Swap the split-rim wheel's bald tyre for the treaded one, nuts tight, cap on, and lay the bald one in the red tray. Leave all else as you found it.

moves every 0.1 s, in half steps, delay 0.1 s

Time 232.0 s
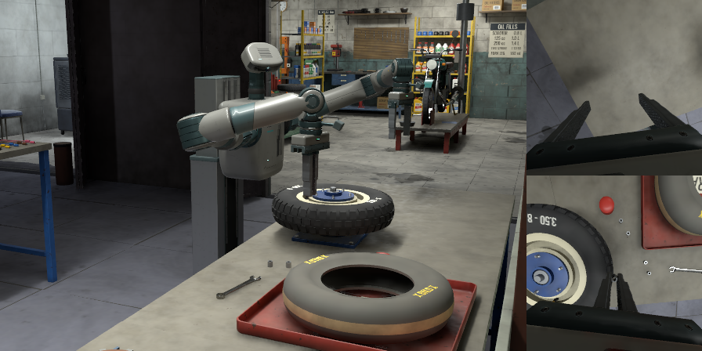C511 R535600694500600499441499419012e451556701 L633584871500600499438499421114e616538952

R596496615502460499500
R596498615502460499500
R596498615502460499500
R595500611502460499500e611456511
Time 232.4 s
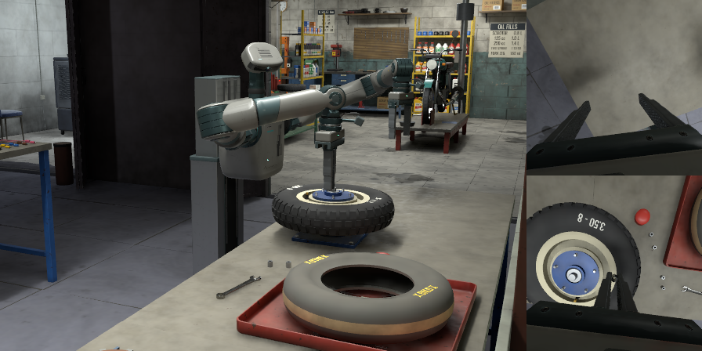C511 R550600712500600499461499408012e465548701 L633584871500600499438499421114e616538952

R587504601502460499500e604460515
R574510588502460499500
R552520563502466499500
R531530538499472498500
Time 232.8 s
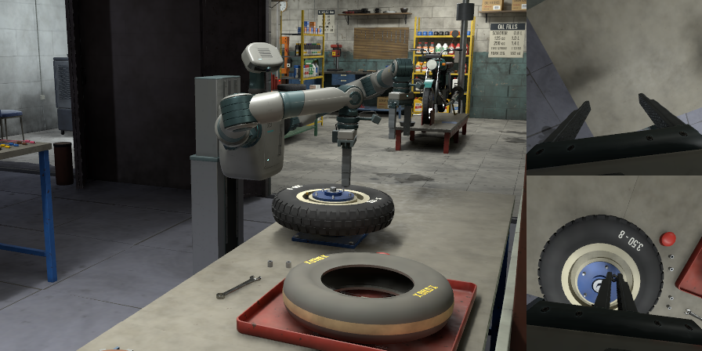C511 R564601727499600500482500402012e482542702 L633584871500600499438499421114e616538952

R514526520
hold
hold
R499500503500498500500
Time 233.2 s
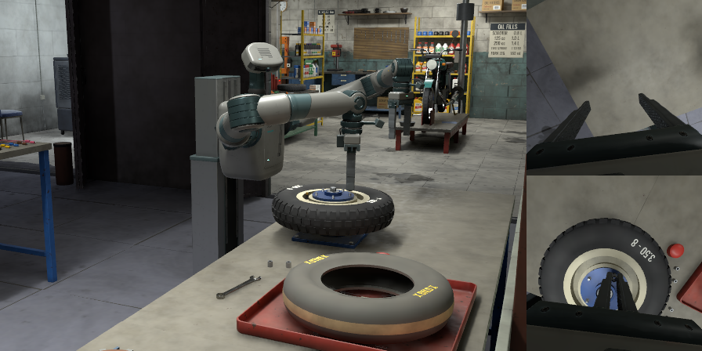C511 R567605730500600499491499400012e486542703 L633584871500600499438499421114e616538952

hold
hold
R497498499502500499500
R497500499
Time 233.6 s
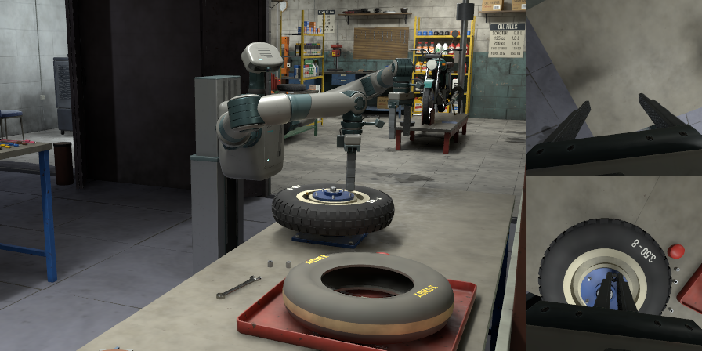C511 R567605730500600499492499400012e487542703 L633584871500600499438499421114e616538952

R497504499
R498508501
R498510501
R498510501
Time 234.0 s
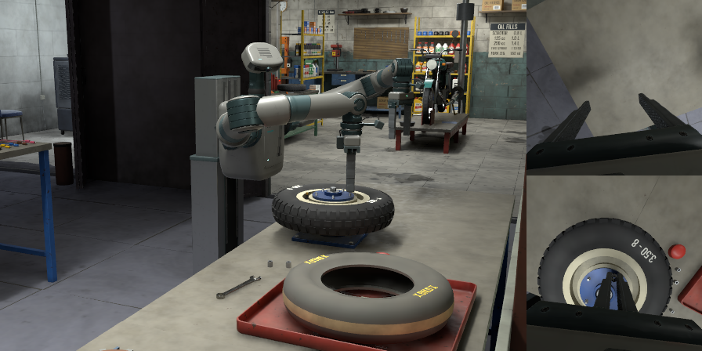C511 R567606730500600500491500400012e486543703 L633584871500600499438499421114e616538952

R498510501
R498510501
hold
R498504501500508500500
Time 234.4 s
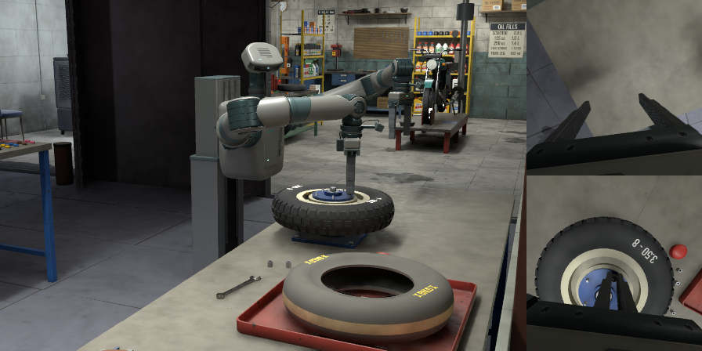C511 R567608730500600500491500400012e486544702 L633584871500600499438499421114e616538952

R498500501501546502500
R498500501501590502500e506490504
R498500501501624502500
R498500501500640500500
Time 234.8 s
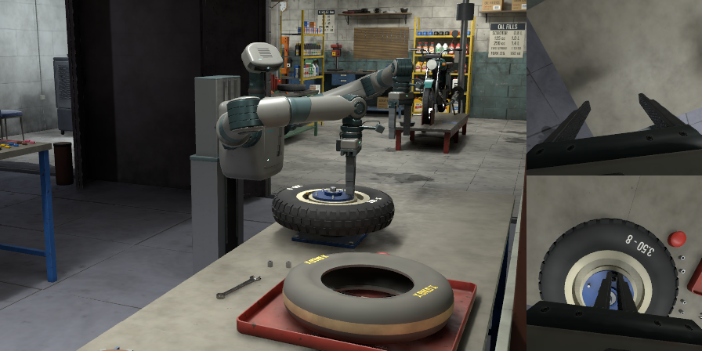C511 R567608730500600500464500407012e486544702 L633584871500600499438499421114e616538952

R498500501500646500500e505486504
R498500501500648500500
R498500501500648500500e503482505
R498500501500648500500
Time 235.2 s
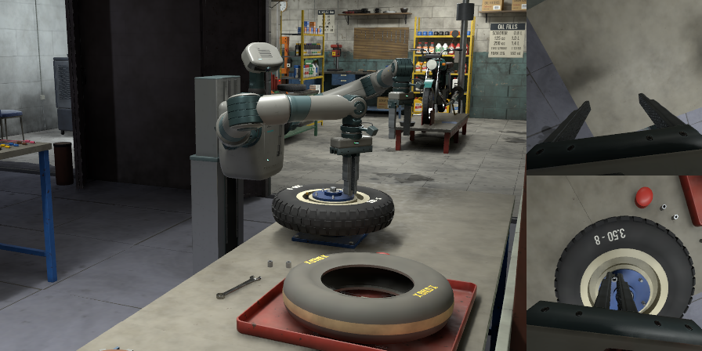C511 R567608730500600500409500459012e486542703 L633584871500600499438499421114e616538952

R498500501500650500500
R498500501500650500500e505484506
R498500501500650500500
R498500501500650500500e504480507
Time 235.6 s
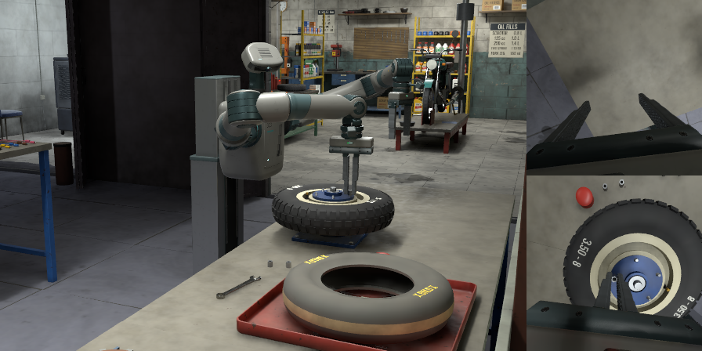C511 R567608730500600500408500538012e486539704 L633584871500600499438499421114e616538952

R498500501500650500500
R498500501501648502500
R498500501501648502500e505482506
R498500501500648500500
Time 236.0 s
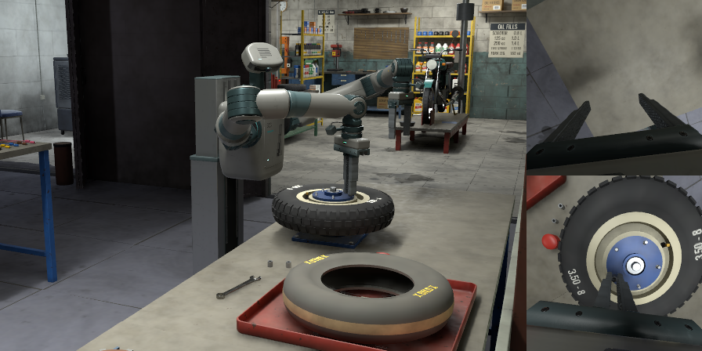C511 R567608730500600500455500589012e486537704 L633584871500600499438499421114e616538952

R498500501500650500500e505476509
R498500501500650500500
R498500501500650500500
R498500501501650502500e507478510
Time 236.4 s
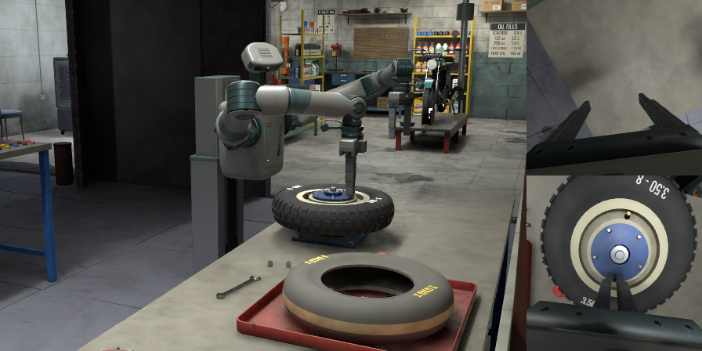C511 R567608730500600500543500590012e485533706 L633584871500600499438499421114e616538952

R498500501501650502500
R498500501501650502500
R498500501500648500500e505476511
R498500501500648500500
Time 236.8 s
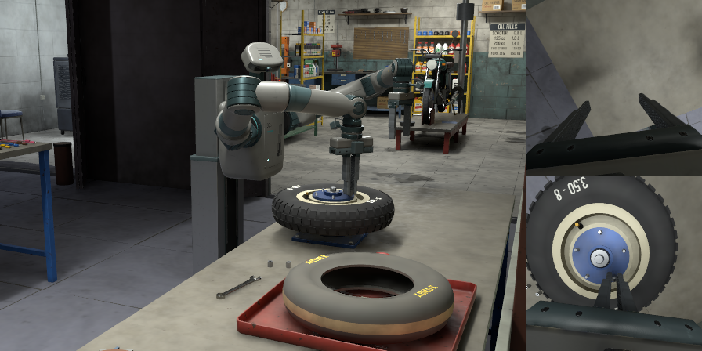C511 R567609730500600501592500540012e485530707 L633584871500600499438499421114e616538952

R498500501500648500500
R498500501501642502500e509472513
R498500501501604502500
R498500501501562502500
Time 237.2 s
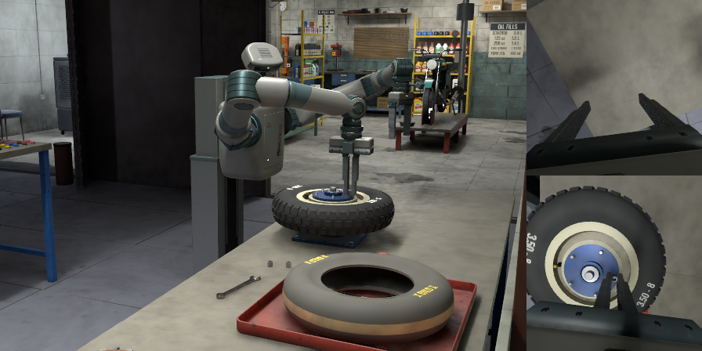C511 R567609730500600500592500462012e485527708 L633584871500600499438499421114e616538952

hold
hold
hold
hold
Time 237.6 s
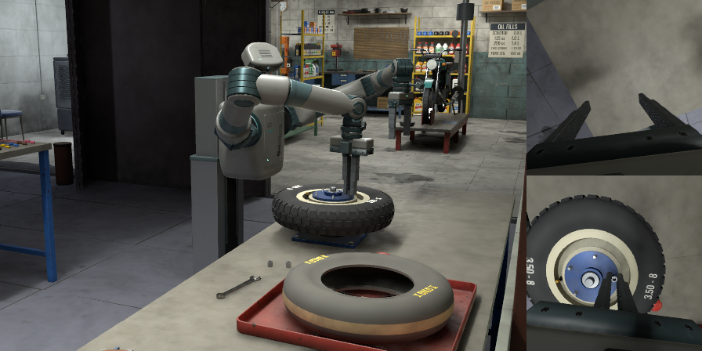C511 R567609730500600501579500438012e486524709 L633584871500600499438499421114e616538952

R498500501500498500510
R498500501500488500500e505520493
R498500501500452500500e505552479
R500498500500410500500
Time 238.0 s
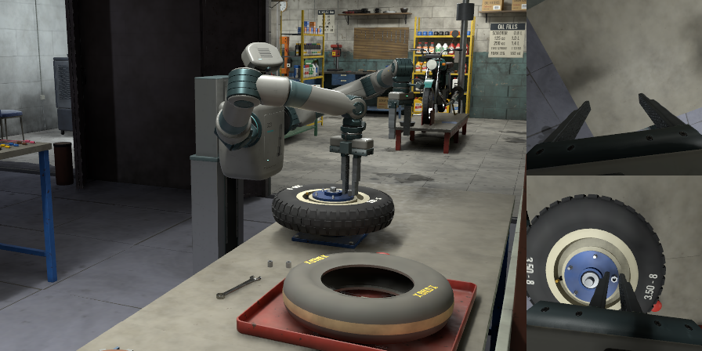C511 R567609730500600501580500440022e486525709 L633584871499600499438499421114e616538952

R498498501500378500500
R498498501499362498500
R498498501499356498500
R498498501499354498500
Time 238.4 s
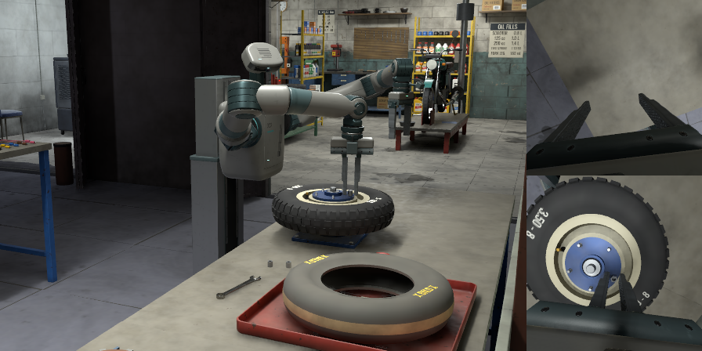C511 R567609730500600501600500500022e486533706 L633584871500600499438499421114e616538952

R498498501500352500500e506518495
R498498501500352500500
R498498501500352500500
R498498501502354499500e504516495
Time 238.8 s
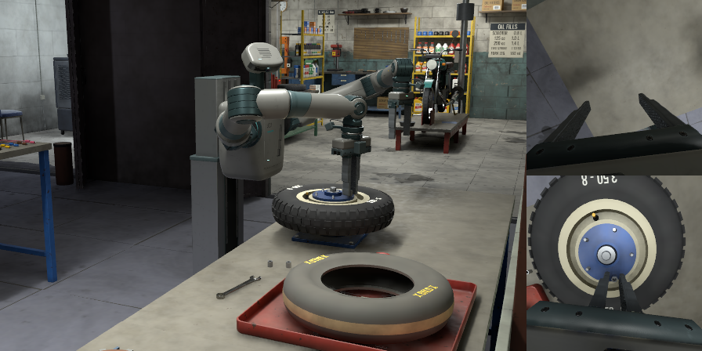C511 R567609730500600500570500572022e486537705 L633584871500600499438499421114e616538952

R498498501502354499500
R498498501502354499500
R499498503499352498500e504516495
R499498503499352498500
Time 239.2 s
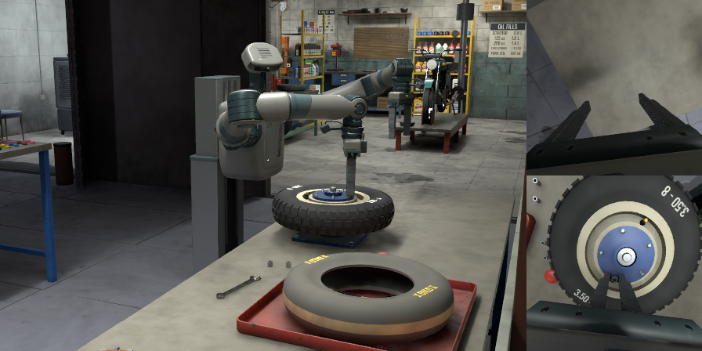C511 R567609730500600501497499600022e486539704 L633584871500600499438499421114e616538952

R499498503499352498500e505510497
R498498501500354500500
R498498501500354500500
R498498501500354500500e505512497
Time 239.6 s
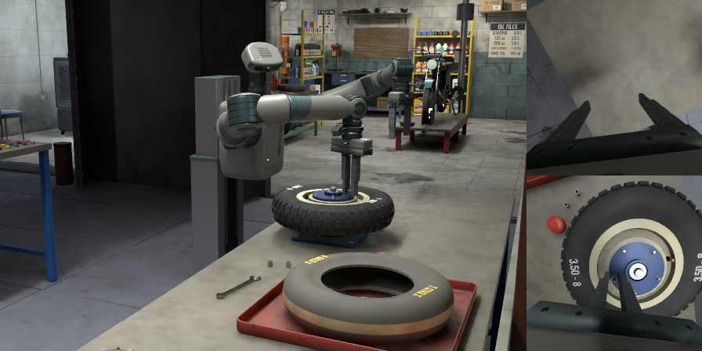C511 R567609730500600500426500568022e486541703 L633584871500600499438499421114e616538952

R498498501500352500500
R498498501500352500500
R498498501500352500500e506510499
R499498503500354500500
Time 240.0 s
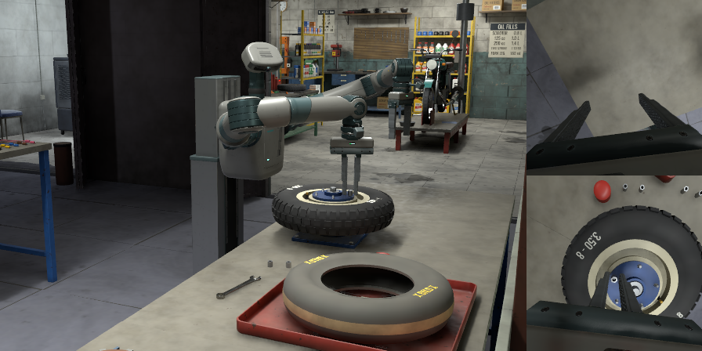C511 R567609730500600500400500494022e486544702 L633584871500600499438499421114e616538952

R499498503500354500500
R499498503500354500500
R498498501500352500500e505512497
R498498501500360500500
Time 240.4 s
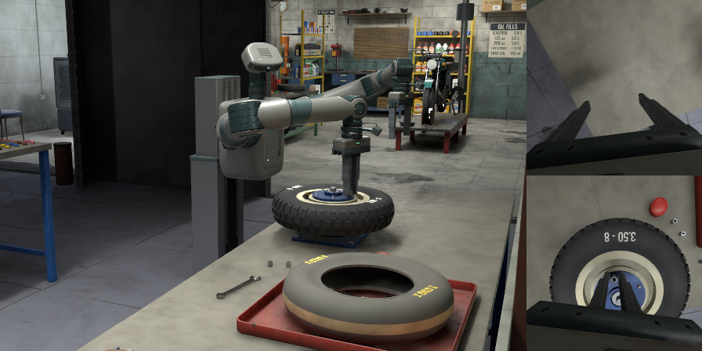C511 R567609730500600500435500424022e487546702 L633584871500600499438499421114e616538952

R498498501500396500500
R498498501500438500478
hold
R498498501500496500500
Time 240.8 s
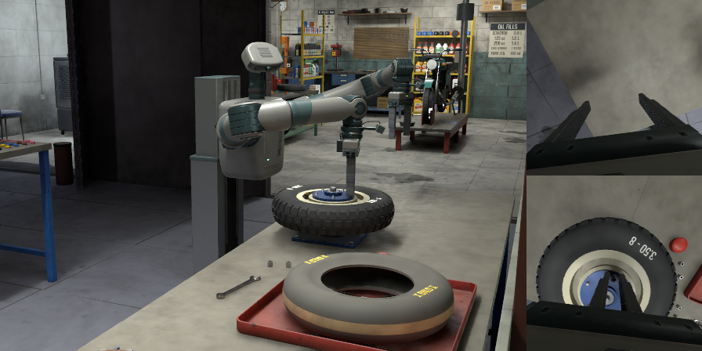C511 R567609730500600500483500401022e487547702 L633584871500600499438499421114e616538952

R498498501500540500500e501494502
R498498501500586500500
R498498501500622500500
R498498501500640500500e502486504
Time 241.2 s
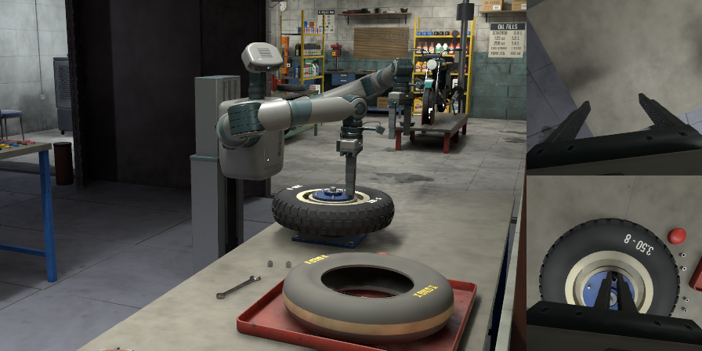C511 R567609730500600500461500408012e487547702 L633584871499600499438499421114e616538952

R498498501500646500500
R498498501500648500500
R498498501500648500500e505486504
R498498501500648500500
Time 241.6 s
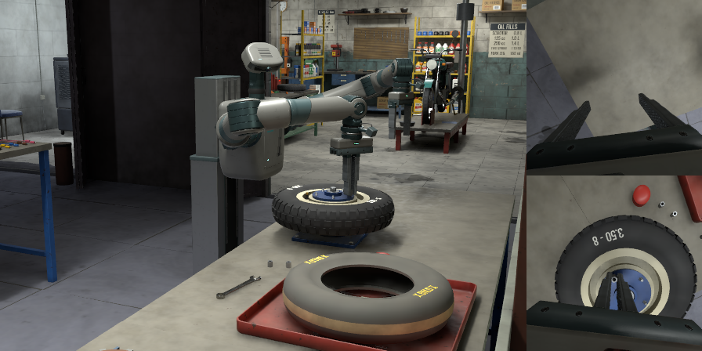C511 R567609730500600501407500463012e486545702 L633584871500600499438499421114e616538952

R498498501500648500500
R498498501501648502500e505486504
R498498501501648502500
R498498501501648502500
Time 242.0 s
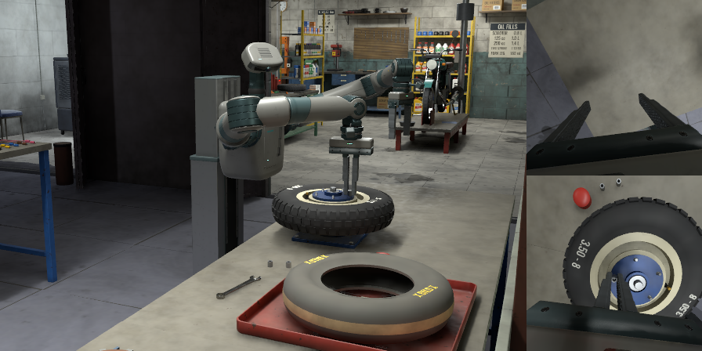C511 R567609730500600501409500542012e486543703 L633584871500600499438499421114e616538952

R498498501498648501500e505486504
R498498501498648501500
R500498500498648501500e505480506
R500498500499648503500
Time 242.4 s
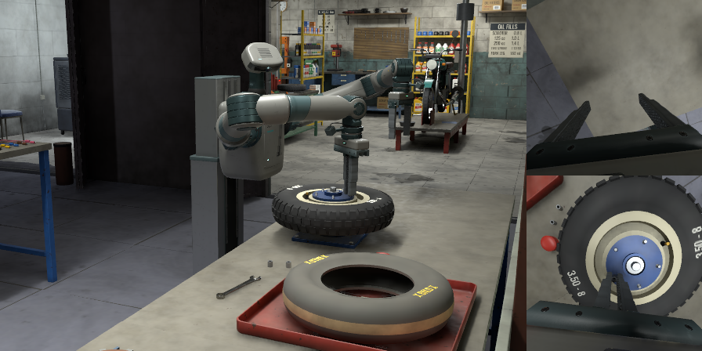C511 R567609730500600501467500594012e486541703 L633584871500600499438499421114e616538952

R500498500501648502500e506478508
R500498500501648502500
R500498500500648500500
R500498500498648501500e505482506
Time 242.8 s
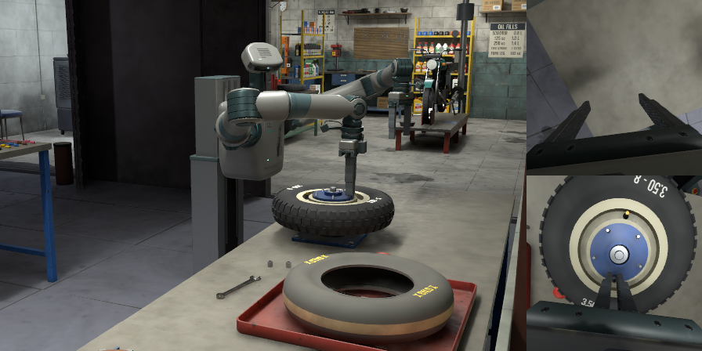C511 R567609730500600501545499589012e486538704 L633584871500600499438499421114e616538952

R500498500498648501500
R500498500498648501500e506478508
R500498500498648501500
R500498500501648502500
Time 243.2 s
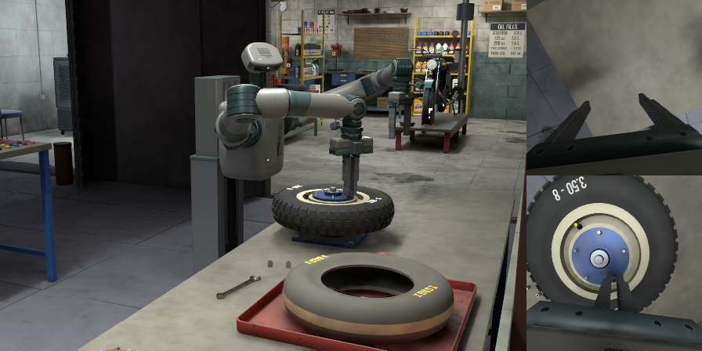C511 R567609730500600501596500529012e485536705 L633584871500600499438499421114e616538952

R500498500501646502500e506478508
R500498500501640502500
R498498501500602500500
R498498501500560500500
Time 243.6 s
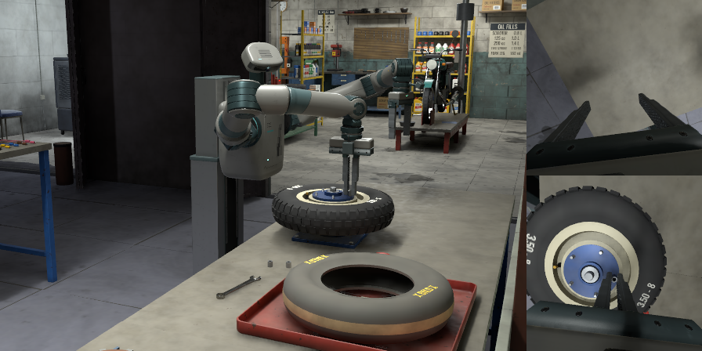C511 R567609730500600501588500453012e485533706 L633584871500600499438499421114e616538952

hold
hold
hold
hold
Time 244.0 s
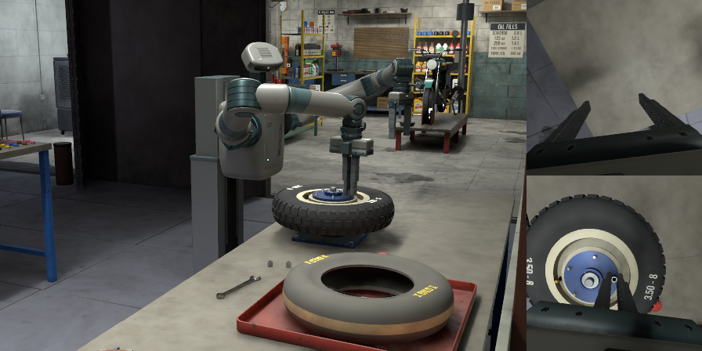C511 R567609730500600501579500439012e485532706 L633584871499600499438499421114e616538952

R498498501500500500510
R498498501500492500500
R498498501500454500500
R498498501500410500500e508510498
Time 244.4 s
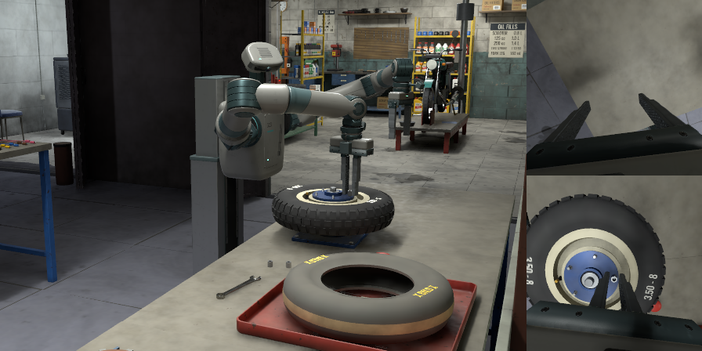C511 R567609730500600501580500440022e485532706 L633584871500600499438499421114e616538952

R498498501500376500500
R498498501500362500500
R498498501499356498500e506518495
R498498501499354498500
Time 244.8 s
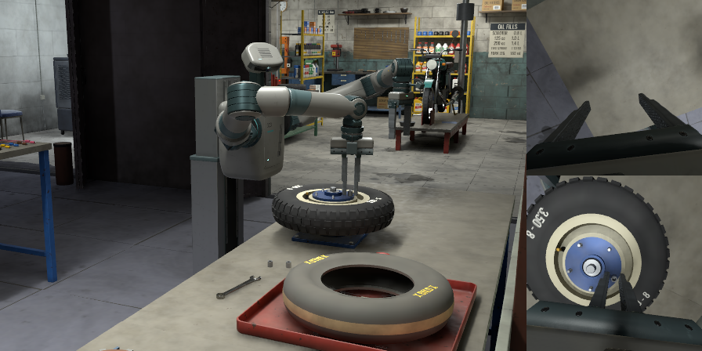C511 R567609730500600501600500500022e486534705 L633584871500600499438499421114e616538952

R498498501499352498500
R498498501500352500500e507516496
R498498501500354500500
R498498501500354500500
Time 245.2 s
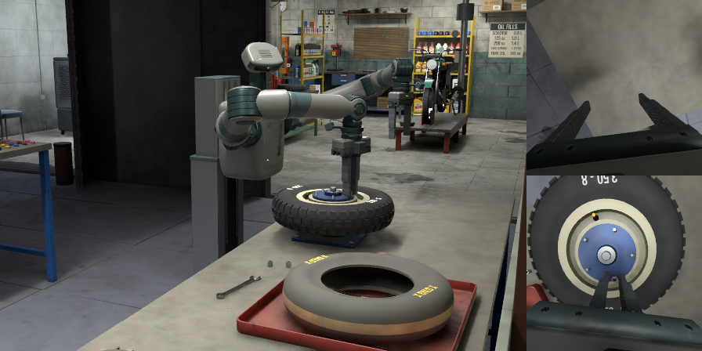C511 R567609730500600500570500572022e486537704 L633584871500600499438499421114e616538952

R499498503499354498500e504516495
R498498501500352500500
R499498503502352499500
R498498501500352500500e505512497
